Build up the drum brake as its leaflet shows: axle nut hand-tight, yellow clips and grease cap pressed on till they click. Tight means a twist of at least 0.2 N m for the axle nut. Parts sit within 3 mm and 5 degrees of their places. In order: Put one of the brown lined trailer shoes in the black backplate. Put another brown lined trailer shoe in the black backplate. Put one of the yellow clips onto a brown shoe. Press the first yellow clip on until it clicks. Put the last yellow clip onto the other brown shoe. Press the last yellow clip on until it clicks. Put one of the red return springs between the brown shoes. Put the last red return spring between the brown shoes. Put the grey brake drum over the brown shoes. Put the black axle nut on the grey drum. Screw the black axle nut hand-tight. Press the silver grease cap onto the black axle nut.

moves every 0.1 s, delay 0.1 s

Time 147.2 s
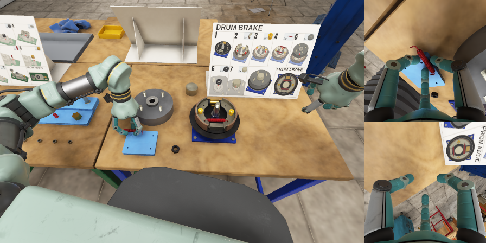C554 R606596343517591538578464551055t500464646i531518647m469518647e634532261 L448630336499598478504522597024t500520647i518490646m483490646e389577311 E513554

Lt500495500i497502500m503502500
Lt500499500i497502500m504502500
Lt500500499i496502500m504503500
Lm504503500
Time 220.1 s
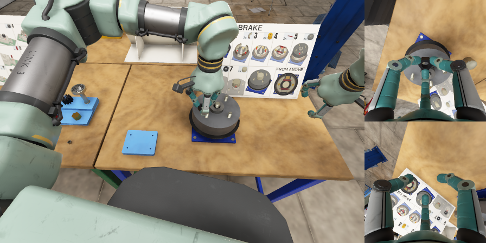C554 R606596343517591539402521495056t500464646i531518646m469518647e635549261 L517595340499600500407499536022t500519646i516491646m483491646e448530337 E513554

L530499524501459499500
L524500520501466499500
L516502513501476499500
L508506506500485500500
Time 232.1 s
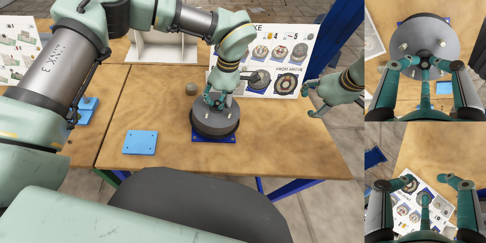C554 R606596343517591539402521495056t500464646i531518646m469518647e635549262 L529603348500600500519500402023t500518646i518489646m483491646e462523334 E513554

L498499501500568500500
L498498501500547500500
L499498500
L499498500501506500500
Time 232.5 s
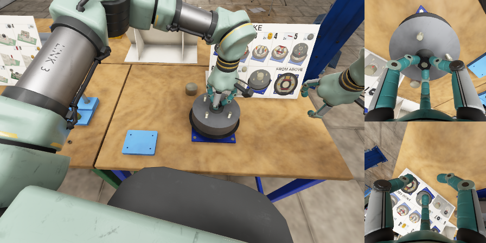C554 R606596343517591539402521495056t500464646i531518646m469518647e635549262 L528603348500600500457500410023t500518646i518490646m483491646e462523334 E513554

hold
hold
Lt500492496i489506495m511504495
L499498501500495499500t500497499i496502499m504501499
L500498501500475499500t500501500i501500500m499500500
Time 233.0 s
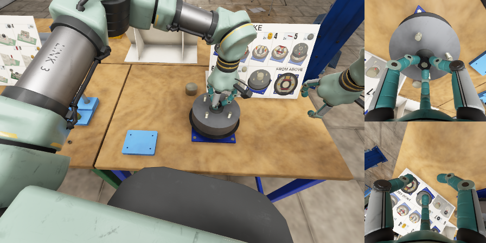C554 R606596343517591539402521495056t500464646i531518646m469518647e635549262 L528603348500600500456500410023t500518646i518490647m483491646e462523334 E513554

L500499500500452499500t500502500i502499500m498499500
L500499500500434500500t500502500i503498500m497498500
L499499499500429500500t500503499i504497500m496498500
L499499499500428500500t500506499i504497500m495497500
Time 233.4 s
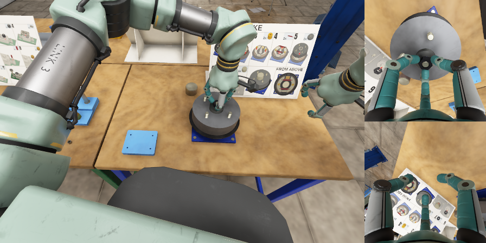C554 R606596343517591539402521495056t500464646i531518646m469518647e635549261 L529603348500600500512500401029t500523647i521489647m481489646e462524334 E513554

L499499499500428499500t500506499m495497500
L499499499500427499500t500504500m497498500
L498498499500427499500t500501500
L498498499500427500500t500499500
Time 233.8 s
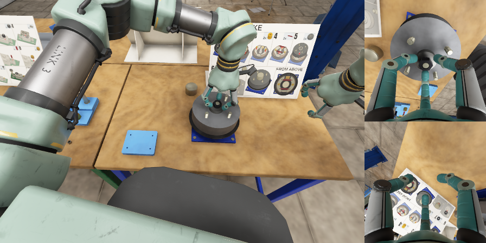C554 R606596342517591539402521495056t500464646i531518646m469518647e635549261 L529603348500600500585500447040t500529646i524486647m476486646e461525334 E513554

L498499499500428500500
L499499499500428500500
L499499499500428499500
L499499499500428499500
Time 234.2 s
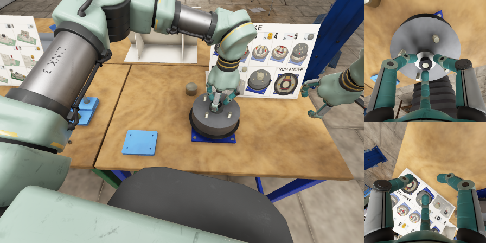C554 R606596342517591539402521495056t500464646i531518646m469518647e635549261 L529603348500600500595500532039t500528646i524486647m476486646e461526335 E513554

L498499499500427500500
L498499498500427500500
L499499499500428500500
L499499499500428499500e499514503
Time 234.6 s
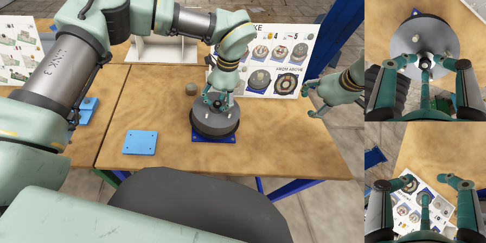C554 R606596342517591539402521495056t500464646i531518646m469518647e635549261 L529603348500600501534499594039t500528646i524486647m476486646e461528335 E513554

L499498499500428499500
L498498499500427499500
L498499499499428500500
L498499499499428500500
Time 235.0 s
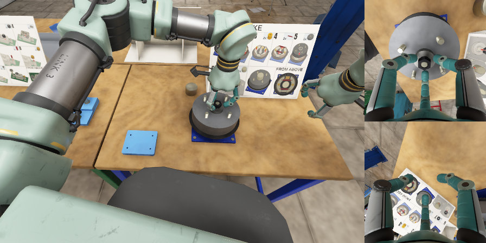C554 R606596342517591539402521495056t500464646i531518646m469518647e635549261 L529603348500600501449500586039t500528646i524486647m476486646e459533336 E513554

L498499499500428500500
L498499498500427500500
L498499499500431500500
L499499499500452499500
